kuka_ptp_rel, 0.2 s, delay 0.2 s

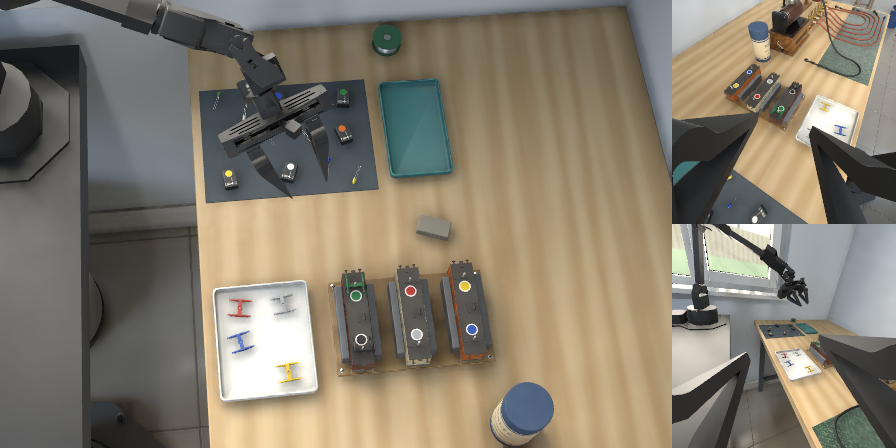R joints 58 -21 153 167 36 -13, 231 -141 257, 40 91 -12, 86 -33 38, 66. L joints 13 7 103 50 45 89, 502 253 226, 36 -65 -67, -93 -33 -17, 49. Camera 437 -325 1439, 8 39 -92, 99 -11 4

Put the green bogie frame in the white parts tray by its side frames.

L: PTP_REL {A1 3.02, A2 9.56, A3 -13.78, A4 -7.67, A5 7.36, A6 6.87}
L: GRIP(41.2)
